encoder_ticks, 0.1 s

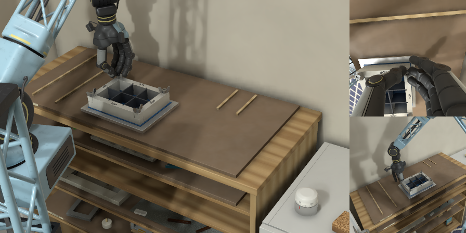R joints 24 48 34 99 -39 44 58, 757 1 95, 2 -2 -100, 89 -46 3, 2, tips 0 -14 176, 30 12 178, 0 11 178, -30 12 178. Torso joints 630. Camera -851 -687 1010, 80 25 -54, 25 -97 -6
2320,2597,2438,3174,1606,2546,2703,2,0,-14,176,30,12,178,0,11,178,-30,12,178,630

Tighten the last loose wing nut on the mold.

2318,2598,2435,3170,1608,2549,2742,0,0,-15,176,30,7,178,0,7,178,-30,11,178,629
